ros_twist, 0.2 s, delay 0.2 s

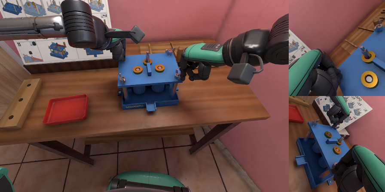R 428 -79 976, 10 15 -98, 61 77 18, 0, tips 21 44 80, 17 47 124, 6 43 75, -10 40 66, -22 39 59. L 504 130 976, 17 -2 -99, -98 5 -17, 0, tips 21 -44 80, 18 -46 124, 6 -43 75, -10 -40 66, -22 -39 60. Base. Head 6 46. Camera 142 7 1265, 58 8 -81, 11 -99 -2

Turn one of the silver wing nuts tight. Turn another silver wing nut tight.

right_twist: {linear: {x: 0.000, y: 0.000, z: 0.000}, angular: {x: 0.00, y: 0.00, z: 0.00}}
right_gripper: {position: 0.000}
right_thumb: {thumb_x: 0.000, thumb_y: 0.000, thumb_z: 0.000}
right_index: {index_x: 0.000, index_y: 0.000, index_z: 0.000}
right_middle: {middle_x: 0.000, middle_y: 0.000, middle_z: 0.000}
right_ring: {ring_x: 0.000, ring_y: 0.000, ring_z: 0.000}
right_little: {little_x: 0.000, little_y: 0.000, little_z: 0.000}
left_twist: {linear: {x: -0.002, y: 0.001, z: 0.000}, angular: {x: 0.00, y: 0.00, z: 0.00}}
left_gripper: {position: 0.000}
left_thumb: {thumb_x: 0.000, thumb_y: 0.000, thumb_z: 0.000}
left_index: {index_x: 0.000, index_y: 0.000, index_z: 0.000}
left_middle: {middle_x: 0.000, middle_y: 0.000, middle_z: 0.000}
left_ring: {ring_x: 0.000, ring_y: 0.000, ring_z: 0.000}
left_little: {little_x: 0.000, little_y: 0.000, little_z: 0.000}
cmd_vel: {linear: {x: 0.000, y: 0.000}, angular: {z: 0.00}}
head: {pan: 0.00, tilt: 0.00}
